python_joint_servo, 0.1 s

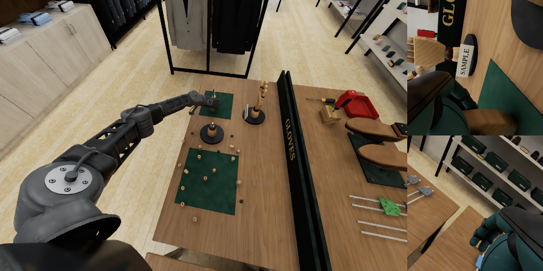R joints 36 106 -28 131 -110 78 -103, 422 -458 1123, 0 1 -100, 76 -65 0, 56, tips 15 11 124, 24 82 125, 6 82 125, -10 41 66. L joints 46 49 -54 39 122 -22 -119, 687 598 807, 53 47 -70, -66 75 0, 20, tips 16 -29 124, 20 -64 125, 3 -63 125, -12 -62 122. Torso joints 369. Base. Head 53 56. Camera 203 57 1521, 34 45 -83, 80 -60 0
right.servo_j([0.633, 1.845, -0.490, 2.279, -1.919, 1.364, -1.798])
right.gripper.move(0.056)
right.move_thumb(0.015, 0.011, 0.124)
right.move_index(0.024, 0.082, 0.125)
right.move_middle(0.006, 0.082, 0.125)
right.move_ring(-0.010, 0.041, 0.066)
left.servo_j([0.796, 0.849, -0.940, 0.674, 2.131, -0.392, -2.080])
left.gripper.move(0.020)
left.move_thumb(0.016, -0.029, 0.124)
left.move_index(0.020, -0.064, 0.125)
left.move_middle(0.003, -0.063, 0.125)
left.move_ring(-0.012, -0.062, 0.122)
torso.move(0.369)
base.move(0.000, 0.000, 0.000)
head.move(0.926, 0.979)

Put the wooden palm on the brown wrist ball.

right.servo_j([0.633, 1.843, -0.489, 2.279, -1.920, 1.365, -1.797])
left.servo_j([0.819, 0.913, -0.997, 0.770, 2.082, -0.371, -1.955])
left.gripper.move(0.004)
left.move_thumb(0.020, -0.067, 0.106)
left.move_index(0.020, -0.042, 0.116)
left.move_middle(0.004, -0.050, 0.120)
left.move_ring(-0.011, -0.056, 0.120)
